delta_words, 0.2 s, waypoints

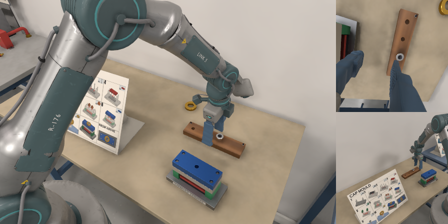R 137 636 574, 7 99 9, 61 -11 78, 62. Base. Camera 758, -4 69 72, 100 6 0

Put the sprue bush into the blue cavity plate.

R right 28 down 40 away 48 tipaway 1 tipright 1 close 18 B500499500
